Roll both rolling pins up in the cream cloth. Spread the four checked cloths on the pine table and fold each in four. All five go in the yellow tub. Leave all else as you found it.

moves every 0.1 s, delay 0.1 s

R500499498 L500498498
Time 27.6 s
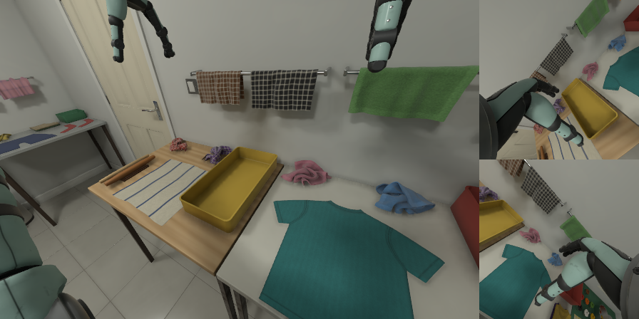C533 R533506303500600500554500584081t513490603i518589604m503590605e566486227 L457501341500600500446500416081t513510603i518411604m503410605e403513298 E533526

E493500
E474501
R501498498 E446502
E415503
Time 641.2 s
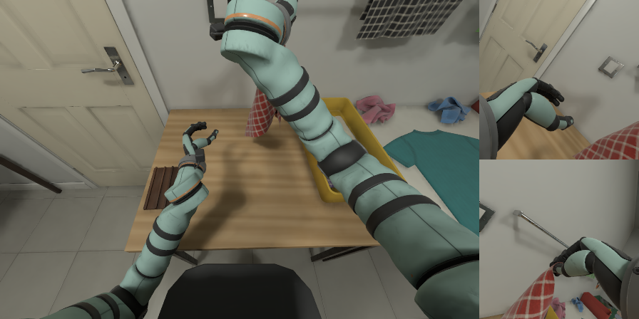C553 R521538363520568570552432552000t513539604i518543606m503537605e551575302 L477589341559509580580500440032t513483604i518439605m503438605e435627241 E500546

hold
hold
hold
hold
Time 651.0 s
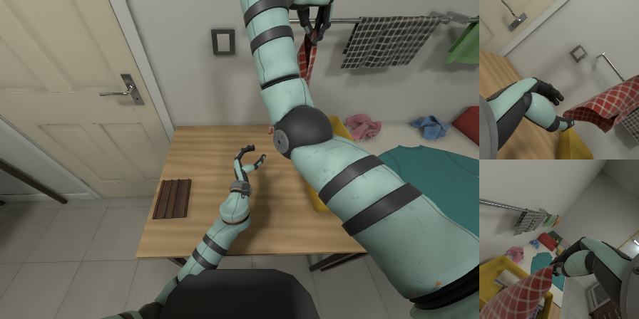C550 R541534366535592520593464507000t513539604i518544606m503537605e524551303 L512605342575483563564496423036t512485604i518437605m503436605e452627239 E500546

L505501498500503501500
L510502496499506502500
L515503494498509502500e496500504
L519503491498513503500e496500504
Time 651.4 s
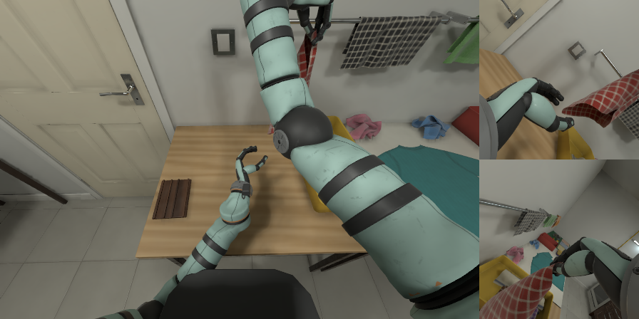C550 R541534366534592520593464507000t513539604i518544606m503537605e524551303 L515606342579484560560496420036t512485604i518437605m503436605e451627240 E500546

L523502488499516503500e493501507
L525501485501518502500e490501509
L525499481502519502500e488500511
L523494478504519500500e487499512
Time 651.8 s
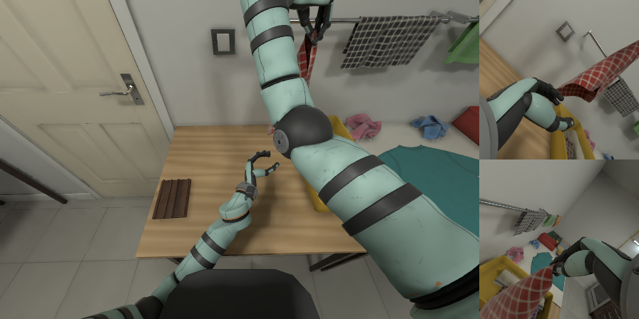C550 R541534366534592520593464507000t513539604i518544606m503537605e524551303 L525608336591488540540497409036t512485604i518437605m503436605e449627242 E500546

L520490477507519498500e486499513
L515487477508518496500e486499514
L509484479509515494500e485498514
L502483483509510492500e485497515
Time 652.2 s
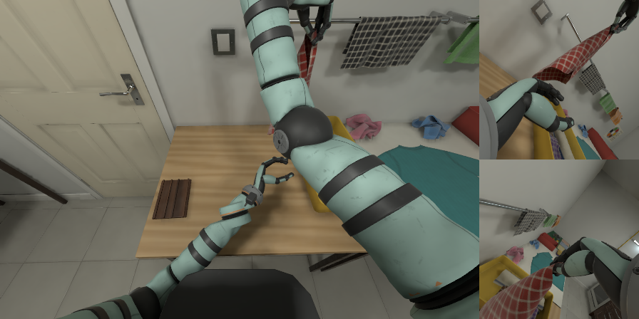C550 R541534366534592520593464507000t513539604i518544606m503537605e524551303 L534604326598483513514505401036t512485604i518437605m503436605e444627247 E500546

L496483490508506490500e485497515
L492485496506501490500e485497516
L488488503503497491500e486496515
L485494509500494493500e487495514
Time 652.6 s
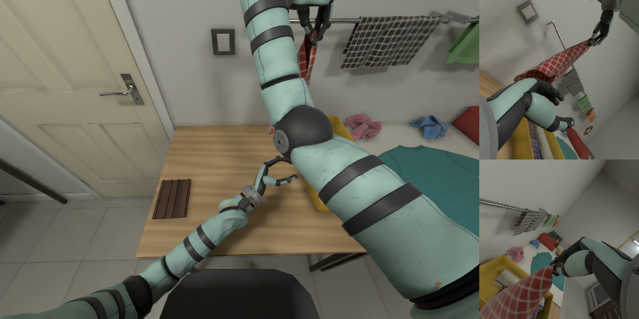C550 R541534366534592520593464507000t513539604i518544606m503537605e524551303 L533597321595469501506515401036t512485604i518437605m503436605e438626252 E500546

L485499513498491496500e488495513
L486504515496490499500e489495512
L487509516494490501500e491496510
L488512516493491503500e492496509
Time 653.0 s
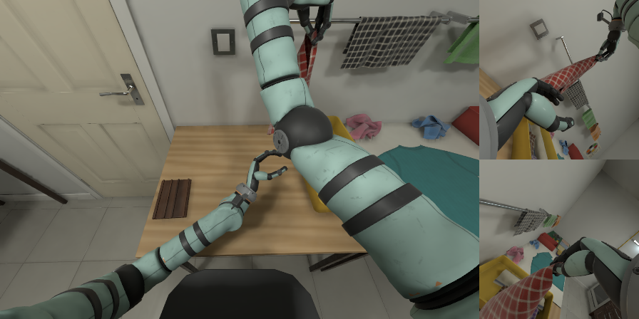C550 R541534366535592520593464507000t513539604i518544606m503537605e524551303 L526596327592463513519512403036t512485604i518437605m503436605e432624257 E500546

L491513514492492504500e493496508
L493512511493493504500e495497506
L495510507495495504500e497498504
L497507504496497503500e497498503
